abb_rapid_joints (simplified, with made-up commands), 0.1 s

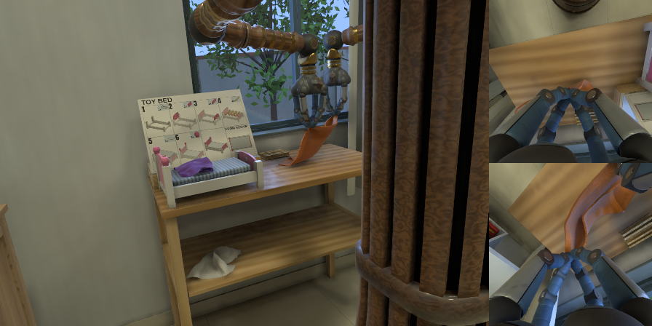R joints 54 88 -98 94 87 -82 35, 721 -352 956, 0 0 -100, 100 9 0, 0, tips 0 -6 176, 12 -1 180, -1 12 178, -11 2 177. L joints 3 86 -98 84 87 -81 25, 640 -178 940, 0 -1 -100, -55 83 -1, 1, tips 0 7 179, 9 -3 180, 0 -14 178, -12 0 179. Torso joints 345. Base. Camera -445 514 1144, 90 -34 -26, -37 -92 -8
T_ROB_R: MoveAbsJ [54.3,87.9,-97.8,94.0,86.8,-82.2,35.0], v10, fine, tool0;
T_ROB_R: g_MoveTo 0.0;
T_ROB_R: Set_thumb [0.0,-5.7,176.0];
T_ROB_R: Set_index [12.3,-0.9,179.8];
T_ROB_R: Set_middle [-0.8,11.7,178.0];
T_ROB_R: Set_ring [-11.3,1.8,177.4];
T_ROB_L: MoveAbsJ [3.0,86.0,-97.6,83.5,86.5,-81.5,24.7], v10, fine, tool0;
T_ROB_L: g_MoveTo 1.1;
T_ROB_L: Set_thumb [0.0,7.1,178.8];
T_ROB_L: Set_index [9.1,-2.9,179.9];
T_ROB_L: Set_middle [0.5,-13.6,177.9];
T_ROB_L: Set_ring [-11.6,-0.1,178.8];
Set_torso [344.9];
Set_base [0.0,0.0,0.0];

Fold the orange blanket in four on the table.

T_ROB_R: MoveAbsJ [55.6,89.4,-96.7,97.5,88.1,-83.4,39.5], v150, fine, tool0;
T_ROB_R: Set_thumb [0.0,9.3,165.9];
T_ROB_R: Set_index [-18.7,0.0,158.3];
T_ROB_R: Set_middle [-0.5,-15.1,159.6];
T_ROB_R: Set_ring [14.7,0.1,159.2];
T_ROB_L: MoveAbsJ [4.5,87.6,-96.6,85.4,87.9,-83.3,21.9], v150, fine, tool0;
T_ROB_L: g_MoveTo 0.0;
T_ROB_L: Set_thumb [0.0,-13.8,164.6];
T_ROB_L: Set_index [-22.4,-0.1,157.1];
T_ROB_L: Set_middle [0.1,13.2,159.1];
T_ROB_L: Set_ring [18.1,-0.1,158.1];
Set_torso [343.4];
Set_base [0.1,0.0,0.0];
